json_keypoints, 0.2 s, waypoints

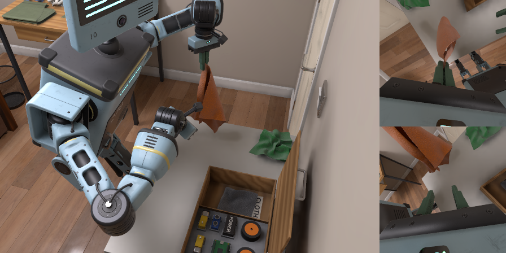R 363 -25 252, 4 68 -73, 85 -40 -33, 44. L 361 198 355, 1 -9 -100, -65 -76 6, 2. Base. Camera 642 -878 1096, -22 69 -69, 96 29 -2
{"right": {"points": [357.9, -107.2, 339.2, 335.3, -12.2, 262.5, 389.9, -37.9, 241.2]}, "left": {"points": [360.0, 209.3, 475.0, 354.4, 189.9, 356.2, 368.6, 206.6, 354.8]}, "base": [0.0, 0.0, 0.000]}

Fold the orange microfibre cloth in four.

{"right": {"points": [360.2, -116.8, 309.9, 334.0, -14.7, 244.3, 391.5, -33.3, 223.4]}, "left": {"points": [360.0, 209.1, 474.9, 355.0, 190.6, 356.0, 367.9, 205.8, 354.8]}}
